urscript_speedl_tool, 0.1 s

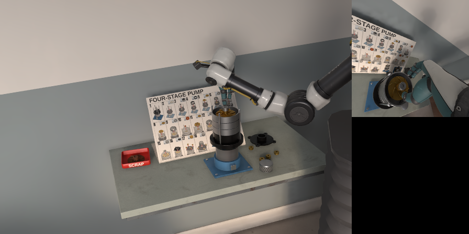R 149 570 1343, 0 100 0, 29 0 96, 52, tips 15 13 124, 24 80 125, 6 80 125, -10 40 66, -22 39 59. Base. Camera 880, -4 43 90, 100 9 0

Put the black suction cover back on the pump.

speedl(in_tool([-0.138, 0.214, 0.019, 0.00, 0.01, -0.51]), a=5)
rq_move(117)
set_thumb([0.000, 0.000, 0.000])
set_index([0.000, 0.000, 0.000])
set_middle([0.000, 0.000, 0.000])
set_ring([0.000, 0.000, 0.000])
set_little([0.000, 0.000, 0.000])
set_base([0.000, 0.000, 0.00])
